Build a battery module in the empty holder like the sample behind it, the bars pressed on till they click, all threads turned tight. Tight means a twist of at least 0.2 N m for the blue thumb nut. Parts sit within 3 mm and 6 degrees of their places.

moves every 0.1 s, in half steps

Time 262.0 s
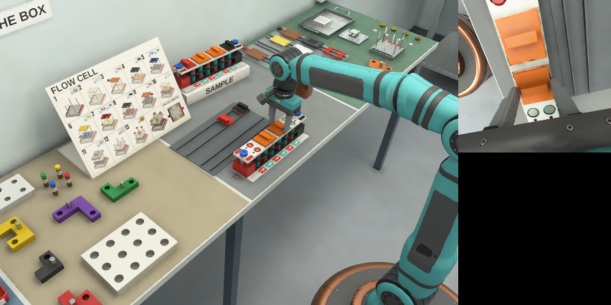C543 R549736539500600500426500567052

R502498500
R502490500
R502464500
R489444505
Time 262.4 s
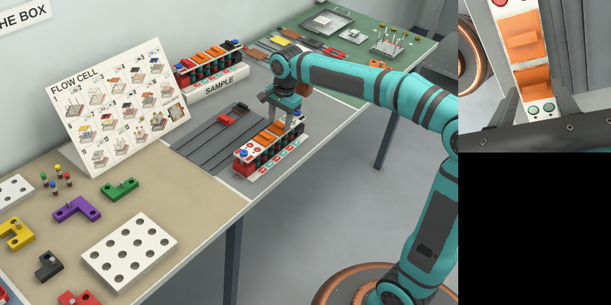C543 R549734539500600500426500567052

R457444525
R422458544
R399478560
R391488566
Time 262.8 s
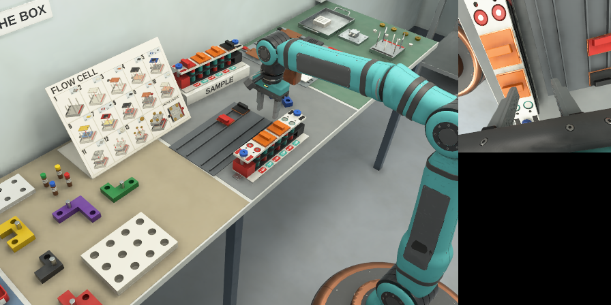C543 R538727546500600500426500567052

R387494567
R385498568
R385504568
R389514567
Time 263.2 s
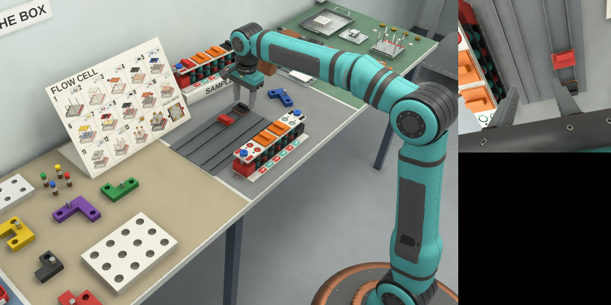C543 R519727558500600500426500567052

R395532561
R413548550
R446560532
R475556516
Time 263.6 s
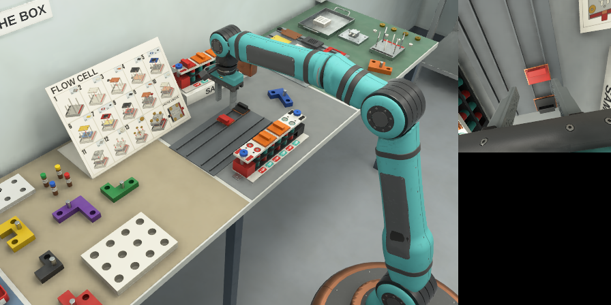C543 R505735565501600500426500567052

R495542503
R500524500
hold
hold
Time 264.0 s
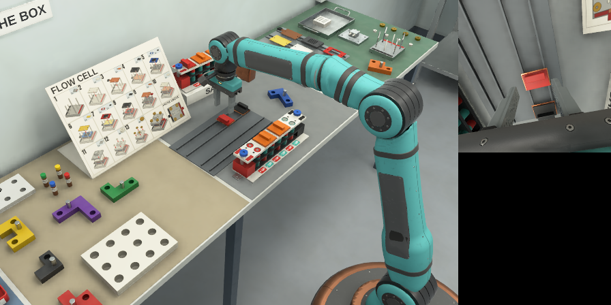C543 R505740566500600500426500567052

hold
hold
R504512501
R504528501500498500500
R502548501500496500500
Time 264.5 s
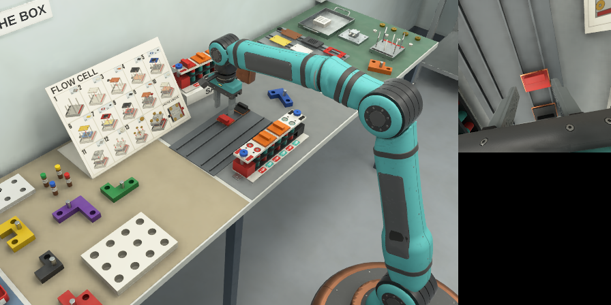C543 R505743566500600500425500566052

R502558501500494500500
R502554500
R504544499
R504524499
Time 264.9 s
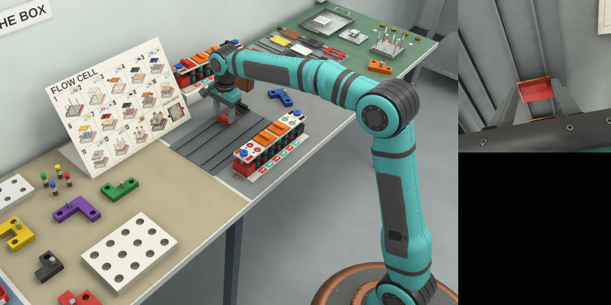C543 R505752566500600500424500565052

hold
hold
R502498500
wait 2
R502498500500500500477
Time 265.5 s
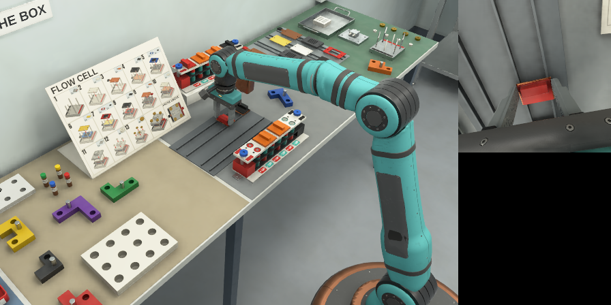C543 R505753566500600500424500565052

hold
hold
hold
R502486500
R502464500
